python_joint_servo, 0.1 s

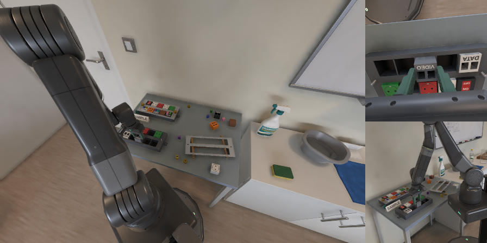R joints 15 41 116 -12 20 58, 394 -172 70, 4 -9 -100, 88 48 -1, 41. Torso joints 479. Base. Head -43 50. Camera -112 -54 737, 47 -44 -76, -69 -73 0
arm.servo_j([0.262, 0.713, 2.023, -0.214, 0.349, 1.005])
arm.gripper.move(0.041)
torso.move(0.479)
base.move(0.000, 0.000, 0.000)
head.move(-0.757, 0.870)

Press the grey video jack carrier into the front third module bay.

arm.servo_j([0.261, 0.713, 2.024, -0.214, 0.349, 1.007])
arm.gripper.move(0.030)
